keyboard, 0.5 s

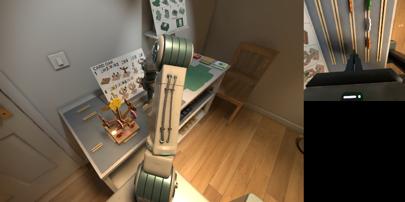R -12 581 642, 0 100 1, 70 0 -71, 3. Base. Camera 684, 0 70 71, 100 0 0

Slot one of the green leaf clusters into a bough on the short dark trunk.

> a60 r80 s50 x3
